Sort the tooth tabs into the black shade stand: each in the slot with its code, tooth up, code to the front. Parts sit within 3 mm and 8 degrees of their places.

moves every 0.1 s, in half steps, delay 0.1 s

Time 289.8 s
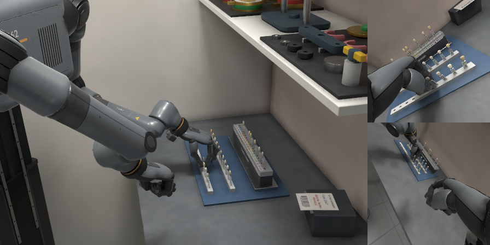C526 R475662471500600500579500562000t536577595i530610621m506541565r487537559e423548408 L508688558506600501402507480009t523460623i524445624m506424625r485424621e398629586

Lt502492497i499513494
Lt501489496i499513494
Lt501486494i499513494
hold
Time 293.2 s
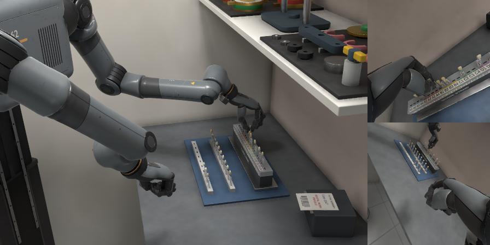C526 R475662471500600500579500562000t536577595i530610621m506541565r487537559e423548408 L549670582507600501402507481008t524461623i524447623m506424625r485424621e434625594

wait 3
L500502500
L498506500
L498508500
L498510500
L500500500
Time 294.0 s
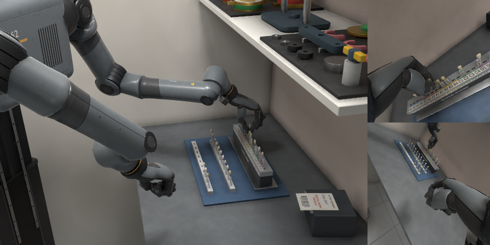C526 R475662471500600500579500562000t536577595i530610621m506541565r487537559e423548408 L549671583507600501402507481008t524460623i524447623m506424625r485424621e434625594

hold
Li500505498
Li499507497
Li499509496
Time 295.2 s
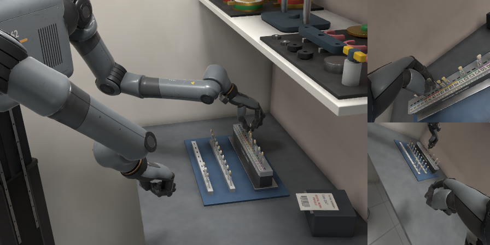C526 R475662471500600500579500562000t536577595i530610621m506541565r487537559e423548408 L549670583506600501402507481008t523460623i524446623m506424625r485424621e434625594

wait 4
L498500498
L495502497
L495506497
L498508498
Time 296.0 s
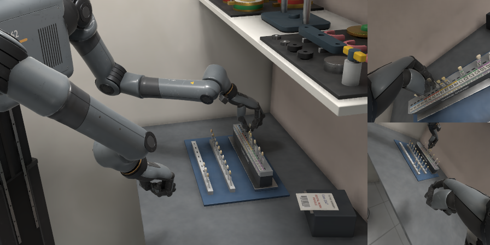C526 R475662471500600500579500562000t536577595i530610621m506541565r487537559e423548408 L549670582507600501402507481008t523460623i524446623m506424625r485424621e434625594

L500510500
L500512500
L500512500
L500512500
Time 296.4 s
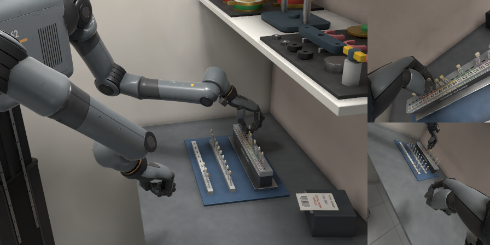C526 R475662471500600500579500562000t536577595i530610621m506541565r487537559e423548408 L549672582507600501402507481008t523460623i524446623m506424625r485424621e433626593

L500510500
L500510500
L500508500
hold
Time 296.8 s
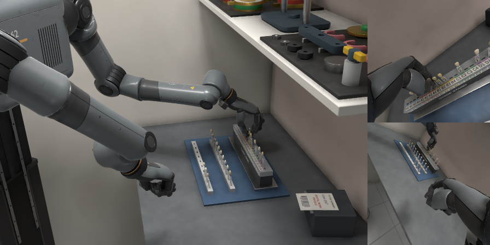C526 R475662471500600500579500562000t536577595i530610621m506541565r487537559e423548408 L549675582507600501402507481008t523460623i524446623m506424625r485424621e433626593

hold
Lt501502500i501494500
Lt502503500
Lt503504500i501494500
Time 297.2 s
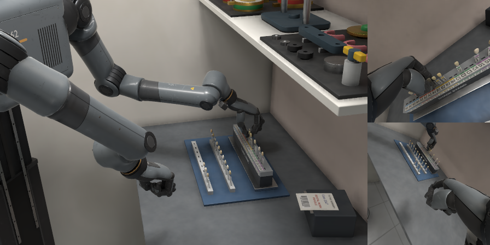C526 R475662471500600500579500562000t536577595i530610621m506541565r487537559e423548408 L549675582507600501402507481009t524460623i524445623m506424625r485424621e433626593

Lt501503501i501494500
Lt499504501i500495501
Lt498505501
Li500499501
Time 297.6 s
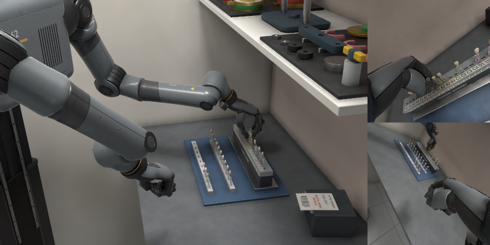C526 R475662471500600500579500562000t536577595i530610621m506541565r487537559e423548408 L549675582506600501402507481017t525465623i525437623m506424625r485424621e433626593

Lt499503501
Lt499502501
Lt499502500
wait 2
L500482500
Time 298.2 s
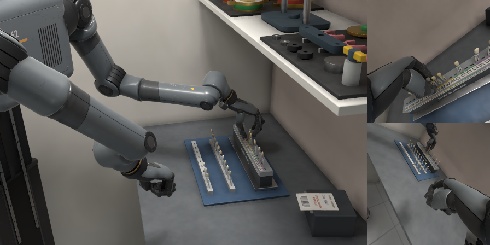C526 R475662471500600500579500562000t536577595i530610621m506541565r487537559e423548408 L549675582507600501402507481024t523470624i525436624m506424625r485424621e433626593

L498462498
L486442491500498500500
L469436478
L447464460
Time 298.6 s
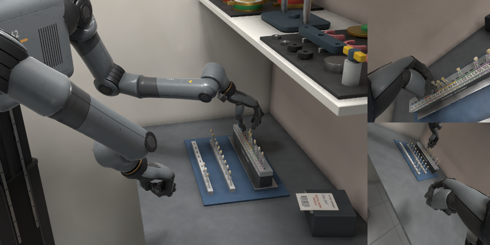C526 R475662471500600500579500562000t536577595i530610621m506541565r487537559e423548408 L547666581507600501402507480024t523470624i525436624m506424625r485424621e433626594

L431502442
L424524436
L424532438
L424536438e435508482
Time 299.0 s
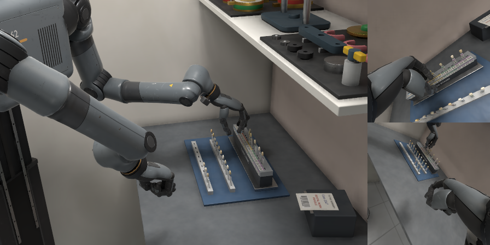C526 R475662471500600500579500562000t536577595i530610621m506541565r487537559e423548408 L532666569507600501402507480024t523470624i525436624m506424625r485424621e422629591

L426536437
L427536441
L432534444500500500500
L446526456e463496497
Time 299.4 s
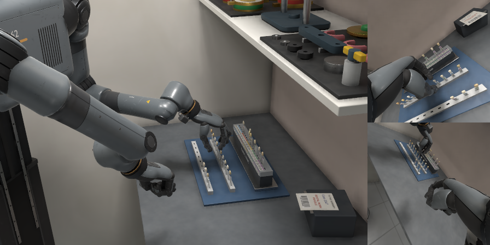C526 R475662471500600500579500562000t536577595i530610621m506541565r487537559e423548408 L518673557507600502402507480024t523470624i525436624m506424625r485424621e408630586

L463518469e479496506
L483510485
hold
L500502500
